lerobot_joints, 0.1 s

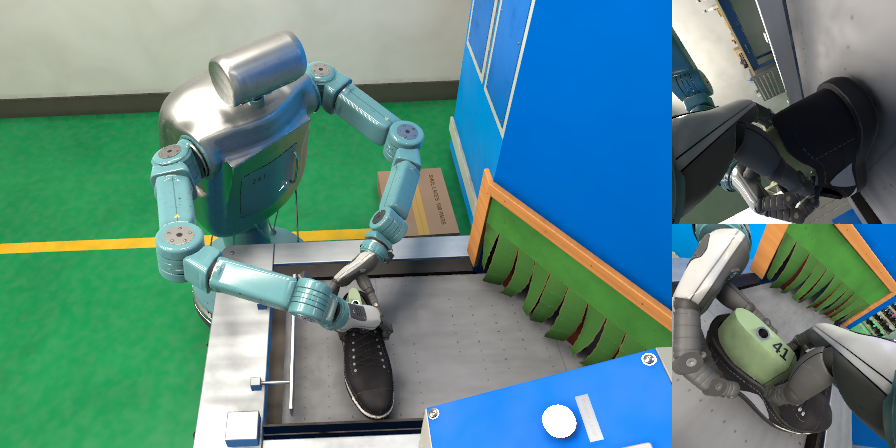R joints 121 37 -104 64 123 -57 -32, 701 -210 95, -8 3 -100, 61 79 -3, 53, tips 16 18 124, 21 82 126, 5 88 125. L joints 99 7 -87 71 124 -21 -124, 659 -180 100, 71 -60 -38, 64 77 -1, 94, tips 15 8 124, 21 -101 125, 4 -101 125. Torso joints 90. Camera 1135 -699 1135, -49 49 -73, 73 69 -3
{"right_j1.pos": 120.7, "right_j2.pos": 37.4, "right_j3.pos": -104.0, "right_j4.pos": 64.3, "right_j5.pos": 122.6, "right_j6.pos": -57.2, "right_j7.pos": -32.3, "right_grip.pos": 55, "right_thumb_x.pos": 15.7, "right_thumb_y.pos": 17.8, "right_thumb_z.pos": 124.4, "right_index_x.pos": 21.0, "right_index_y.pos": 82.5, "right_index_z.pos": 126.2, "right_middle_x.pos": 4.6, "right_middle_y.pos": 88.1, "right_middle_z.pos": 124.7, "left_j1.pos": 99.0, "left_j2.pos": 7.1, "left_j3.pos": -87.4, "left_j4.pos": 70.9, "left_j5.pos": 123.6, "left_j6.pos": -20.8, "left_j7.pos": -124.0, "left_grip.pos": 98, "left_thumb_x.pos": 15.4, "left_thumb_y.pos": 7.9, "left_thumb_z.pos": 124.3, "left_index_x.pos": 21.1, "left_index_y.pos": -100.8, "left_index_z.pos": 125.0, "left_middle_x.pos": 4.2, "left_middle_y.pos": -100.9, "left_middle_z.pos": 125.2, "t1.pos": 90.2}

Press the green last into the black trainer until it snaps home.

{"right_j1.pos": 121.0, "right_j2.pos": 37.4, "right_j3.pos": -104.0, "right_j4.pos": 64.2, "right_j5.pos": 122.5, "right_j6.pos": -57.3, "right_j7.pos": -32.0, "right_grip.pos": 39, "right_thumb_x.pos": 16.7, "right_thumb_y.pos": 48.7, "right_thumb_z.pos": 116.5, "right_index_x.pos": 20.1, "right_index_y.pos": 60.1, "right_index_z.pos": 123.2, "right_middle_x.pos": 4.5, "right_middle_y.pos": 75.3, "right_middle_z.pos": 122.9, "left_j1.pos": 99.0, "left_j2.pos": 7.2, "left_j3.pos": -87.5, "left_j4.pos": 71.0, "left_j5.pos": 123.6, "left_j6.pos": -20.8, "left_j7.pos": -124.0, "left_grip.pos": 97, "left_thumb_x.pos": 15.4, "left_thumb_y.pos": 8.0, "left_thumb_z.pos": 124.1, "left_index_x.pos": 21.0, "left_index_y.pos": -100.9, "left_index_z.pos": 124.9, "left_middle_x.pos": 4.3, "left_middle_y.pos": -100.5, "left_middle_z.pos": 125.0, "t1.pos": 90.5}
